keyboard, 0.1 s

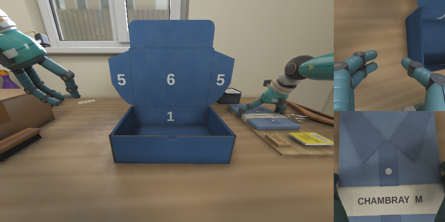R 406 232 537, -1 87 50, 100 0 1, 126, tips 0 -91 135, 12 88 138, -12 91 135. L -264 90 329, 29 89 35, 96 -25 -15, 41, tips 0 29 146, 12 -28 146, -12 -28 147. Base. Head 0 22. Camera 1005, 0 38 93, 100 0 0

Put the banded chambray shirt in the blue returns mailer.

-
